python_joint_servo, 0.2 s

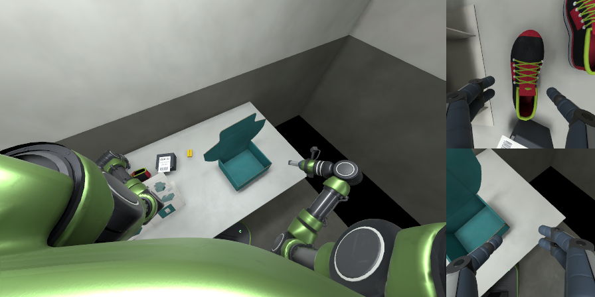R joints 30 -5 123 53 -109 66, 477 -307 1102, 53 3 -85, 7 -100 1, 59, tips 0 -39 145, 12 37 147, -12 37 146. L joints 60 12 77 10 -60 149, 318 654 904, -21 -1 -98, 81 56 -18, 85, tips 0 52 146, 12 -50 146, -12 -50 147. Torso joints 799. Base. Camera 98 13 1788, 49 9 -86, 18 -98 0
right.servo_j([0.528, -0.084, 2.144, 0.931, -1.904, 1.158])
right.gripper.move(0.059)
right.move_thumb(0.000, -0.039, 0.145)
right.move_index(0.012, 0.037, 0.147)
right.move_middle(-0.012, 0.037, 0.146)
left.servo_j([1.053, 0.207, 1.340, 0.166, -1.042, 2.600])
left.gripper.move(0.085)
left.move_thumb(0.000, 0.052, 0.146)
left.move_index(0.012, -0.050, 0.146)
left.move_middle(-0.012, -0.050, 0.147)
torso.move(0.799)
base.move(0.000, 0.000, 0.000)

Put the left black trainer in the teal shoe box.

right.move_index(0.012, 0.038, 0.147)
left.servo_j([1.050, 0.228, 1.206, 0.170, -0.927, 2.595])
left.gripper.move(0.076)
left.move_thumb(0.000, 0.047, 0.146)
left.move_index(0.012, -0.045, 0.146)
left.move_middle(-0.012, -0.045, 0.147)
